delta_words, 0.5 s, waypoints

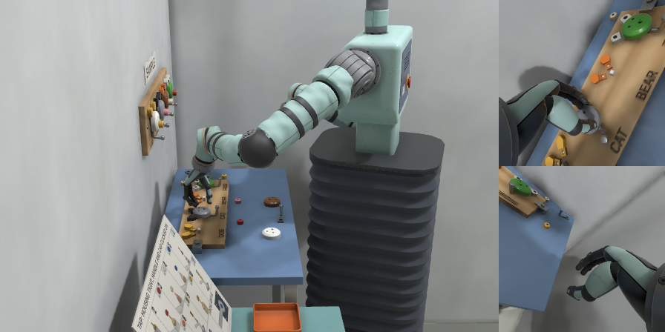R 75 704 1999, 0 100 0, -94 0 33, 31, tips 12 17 104, 20 61 105, 5 61 105. L -145 744 1597, 29 95 -9, 90 -31 -31, 31, tips 13 -18 104, 20 -62 105, 5 -60 105. Base. Camera 1639, 0 37 93, 100 1 0

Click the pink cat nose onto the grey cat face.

R left 1 tipaway 0 open 1t500499500i500500500m500500500 L up 1 close 7t500493499i500503499m500502499 B501499500
